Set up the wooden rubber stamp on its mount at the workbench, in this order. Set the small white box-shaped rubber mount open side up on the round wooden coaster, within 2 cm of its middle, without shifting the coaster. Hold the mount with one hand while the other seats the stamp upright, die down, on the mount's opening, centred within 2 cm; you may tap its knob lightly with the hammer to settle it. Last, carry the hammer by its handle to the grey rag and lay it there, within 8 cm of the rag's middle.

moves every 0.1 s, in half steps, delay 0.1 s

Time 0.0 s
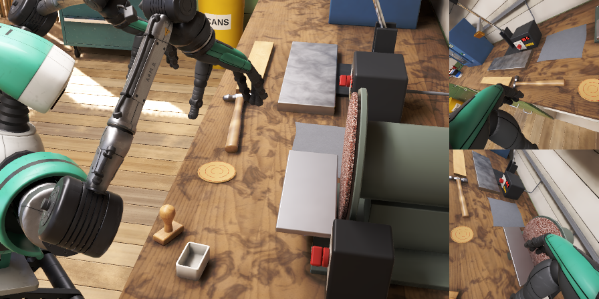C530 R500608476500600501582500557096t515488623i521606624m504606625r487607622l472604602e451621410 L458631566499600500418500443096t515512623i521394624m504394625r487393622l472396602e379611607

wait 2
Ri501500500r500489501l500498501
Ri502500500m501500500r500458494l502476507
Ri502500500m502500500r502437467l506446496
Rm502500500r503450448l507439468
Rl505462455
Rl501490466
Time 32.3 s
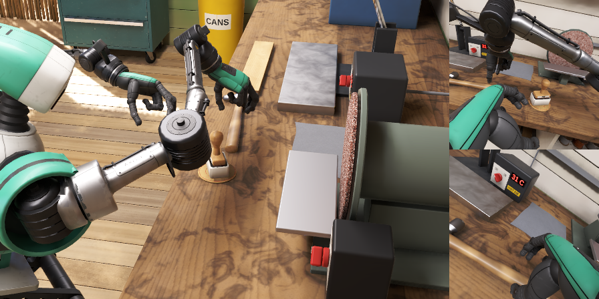C530 R508665585501599514600501490052t515514624i523580625m506580625r490540566l479539560e481640498 L458659558527566430404512474061t515491625i524416626m506415626r490460566l479461559e350652628

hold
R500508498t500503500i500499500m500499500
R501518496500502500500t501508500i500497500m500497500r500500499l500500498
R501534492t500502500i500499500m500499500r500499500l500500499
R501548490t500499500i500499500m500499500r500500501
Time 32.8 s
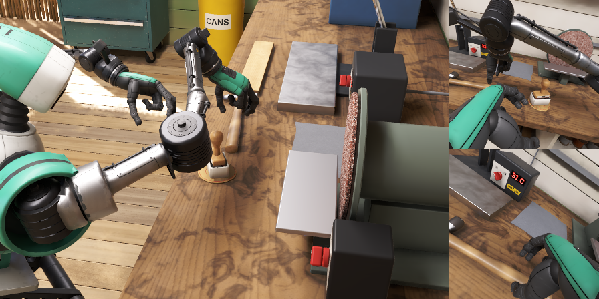C530 R508668584501599514599500490045t515518624i523579625m506578625r490540566l479539559e481641497 L458659558527566430404512474061t515491625i524416626m506415626r490460566l479461559e350652628

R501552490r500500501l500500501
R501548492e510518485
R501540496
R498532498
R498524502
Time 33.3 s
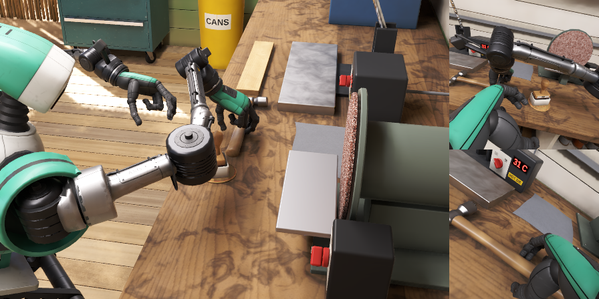C530 R509680582501599514599500489048t515516624i523579625m506579625r490540566l478539560e484646494 L458659558527566430404512474061t515491625i524416626m506415626r490460566l479461559e350652628

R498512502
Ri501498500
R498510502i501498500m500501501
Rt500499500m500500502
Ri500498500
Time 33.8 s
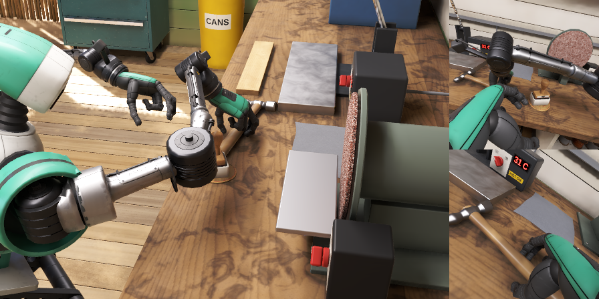C530 R509681582502599514599499489047t515516624i524579625m506578624r490540566l478539560e485647494 L457659558527566430404512474061t515491625i524416626m506415626r490460566l479461559e350652628

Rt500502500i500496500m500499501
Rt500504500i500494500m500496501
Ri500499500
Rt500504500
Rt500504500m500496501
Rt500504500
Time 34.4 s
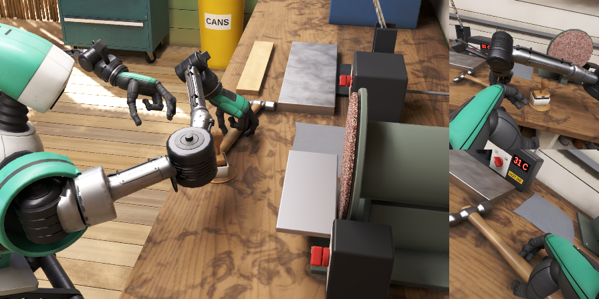C530 R509681582502599514599499489042t515519624i524576626m506577625r490540566l478539560e485647494 L458659558527566430404512474061t515491625i524416626m506415626r490460566l479461559e350652628

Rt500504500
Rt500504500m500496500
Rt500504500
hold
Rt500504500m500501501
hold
